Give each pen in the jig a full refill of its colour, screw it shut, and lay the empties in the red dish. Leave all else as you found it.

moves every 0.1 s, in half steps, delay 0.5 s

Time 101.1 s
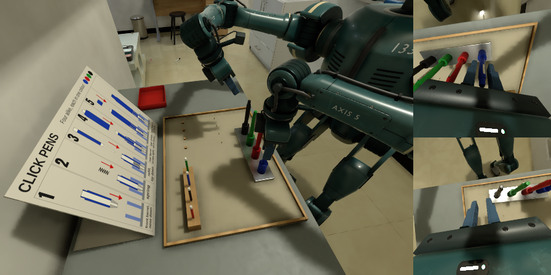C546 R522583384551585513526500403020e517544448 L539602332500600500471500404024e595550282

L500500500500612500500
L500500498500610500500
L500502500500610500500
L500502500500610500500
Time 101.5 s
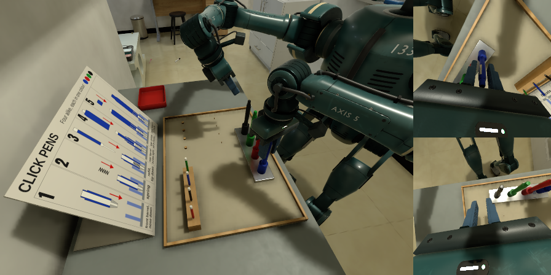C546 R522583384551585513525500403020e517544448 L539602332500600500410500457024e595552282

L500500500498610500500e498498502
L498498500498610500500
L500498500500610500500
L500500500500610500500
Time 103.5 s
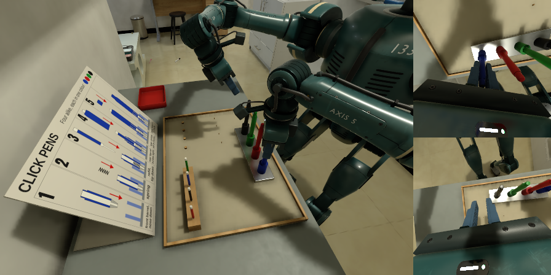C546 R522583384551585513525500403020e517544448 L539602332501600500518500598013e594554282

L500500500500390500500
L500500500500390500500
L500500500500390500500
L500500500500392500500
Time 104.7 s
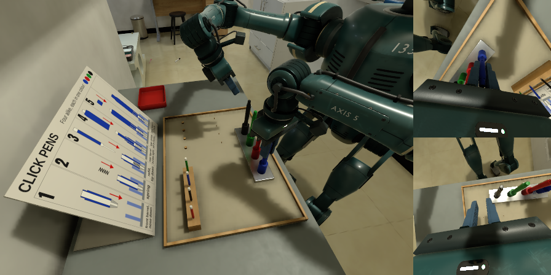C546 R522583384551585513526500403020e517544448 L539602332501600500425501433013e595551282

L500500500500392502500
L500500500500392500500
L500500500502390500500
L500500500500390502500e502488500
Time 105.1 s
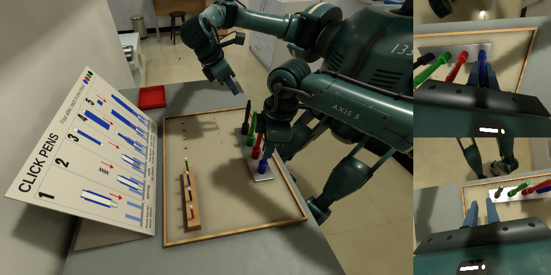C546 R522583384551585513525500403020e517544448 L539602332501600500509500400013e595550282

L500500500500392502500
L500500500500392500500
L498500500500390500500e500492502
L500500500500398500500
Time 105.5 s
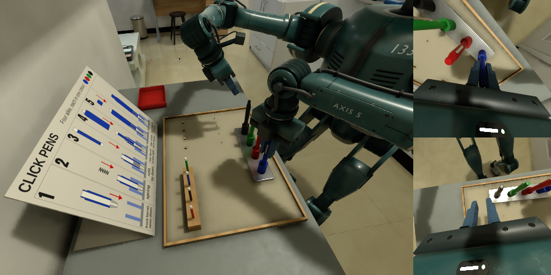C546 R522583384551585513525500403020e517544448 L539602332501600500572500430013e595548282

L500500500500436502500
hold
L500500500500496500500
hold
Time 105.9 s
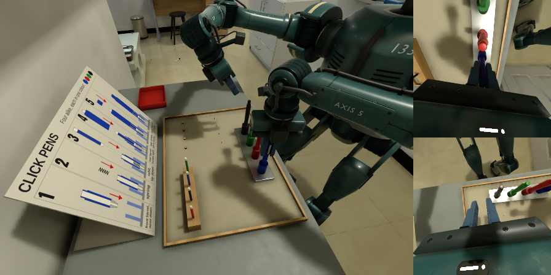C546 R522583384551585514526500403020e517544448 L539602332500600500599500516013e595546282

hold
L500500500500548500514e500500500
L500500500500594500511
L500500500500608500500
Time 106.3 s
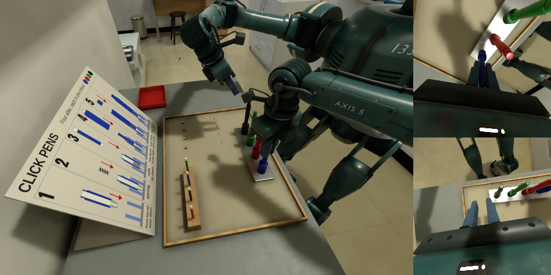C546 R522583384551585513526500403020e517544448 L539602332500600500585500552013e595545282

L500500500500610500500e498508500
L500500500500612500500
L500500500498610500500
L500500500498610500500e500504500
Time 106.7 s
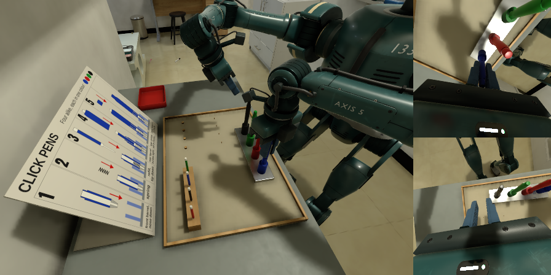C546 R522583384551585513525500403020e517544448 L539602332500600500592500540018e595545282

L500500500500610498500
L500500500500612498500
L500500500500610500500
L500500500500610500500e500502500
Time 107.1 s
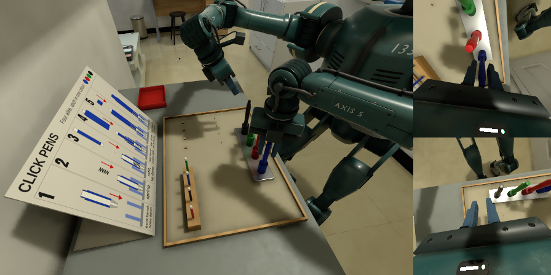C546 R522583384551585513525500403020e517544448 L539602332500600500592500460024e595547282

L500500498498610500500
L500500500498610500500
L500500500500612500500
L500502500500612498500e500502500
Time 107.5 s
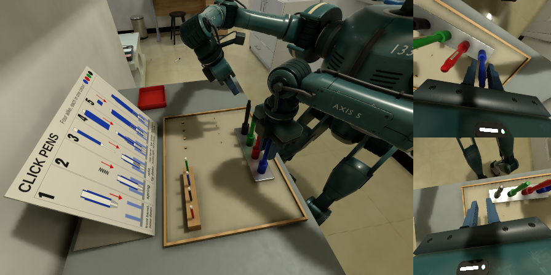C546 R522583384551585513525500403020e517544448 L539602332500600500522500402024e595550282

L500500500500610500500
L500498502500610500500
L500500500500608500500
L498502500498610500500e498500502
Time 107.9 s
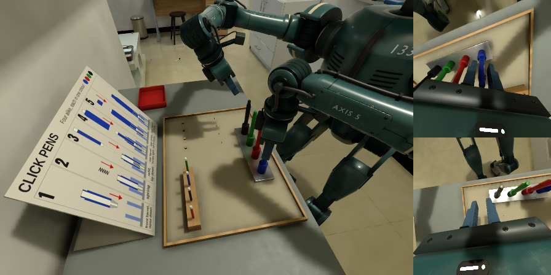C546 R522583384551585513525500403020e517544448 L539602332500600500451500413024e595551282

L500502498498610500500
L500500500500612500500
L500500500500610500500
L500500500500610500500e500498500
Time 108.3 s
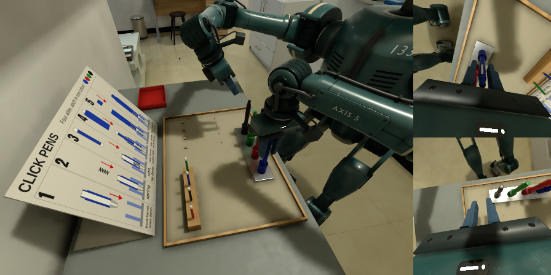C546 R522583384551585513525500403020e517544448 L539602332500600500403500478024e595552282

L500500500500610500500
L500498500500610500500
L500500500498610500500
L500500500498610500500
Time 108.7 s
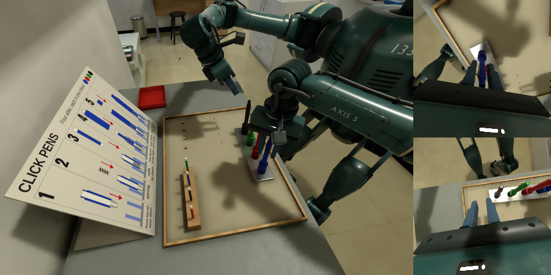C546 R522583384551585513526500403020e517544448 L539602332500600500418500557024e594553282

L500500500500602500500e502500498
L500500500500564498500
L500500500500524500500
L500500500500504500500
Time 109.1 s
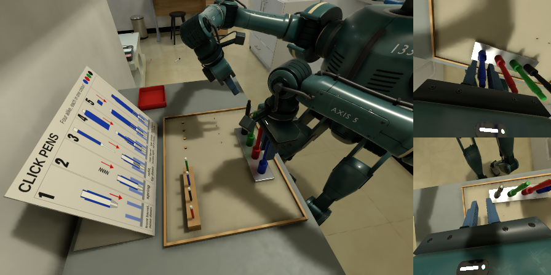C546 R522583384551585513525500403020e517544448 L539602332500600500487500599024e595554282

hold
L500500500500498500485
L500500500500494500500
L500500500500482500500
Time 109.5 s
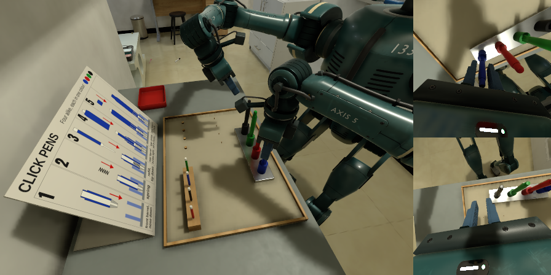C546 R522583384551585513525500403020e517544448 L539602332500600500553500585024e594554282

L500500500500446500500
L500500500500410500500
L500500500500394500495e498494502
L500500500500390500504
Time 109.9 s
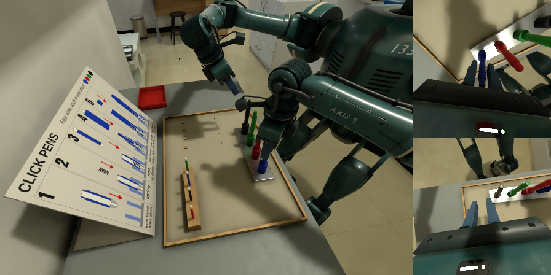C546 R522583384551585513525500403020e517544448 L539602332500600500555500584019e594554282

L500500500500392502500
L500500500500392502500e500496500
L500500500500390500500
L500500500500390500500e500490502
